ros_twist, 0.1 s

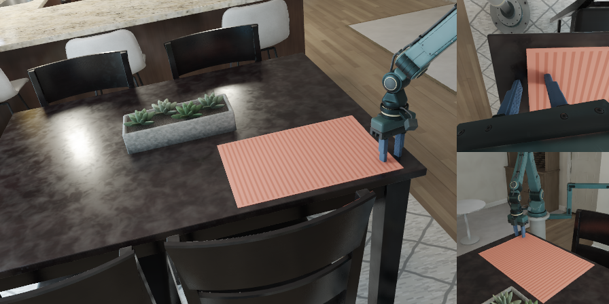R 348 -86 928, -2 6 -100, 55 84 4, 40. Camera 109 913 1632, 53 -65 -55, -82 -55 -14

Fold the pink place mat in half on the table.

twist: {linear: {x: 0.020, y: 0.013, z: 0.000}, angular: {x: 0.00, y: 0.00, z: 0.00}}
gripper: {position: 0.040}
